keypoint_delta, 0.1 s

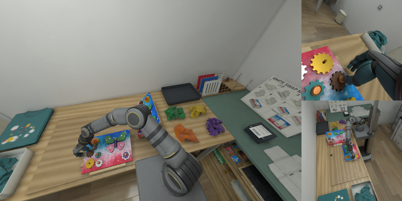R -410 680 198, 0 100 0, -89 0 -46, 21, tips 12 22 105, 18 56 105, 4 57 105. Base. Camera 748, 0 72 69, 100 0 0

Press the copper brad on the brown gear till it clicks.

R496504499497500498505500502t500500500i500500500m500500500
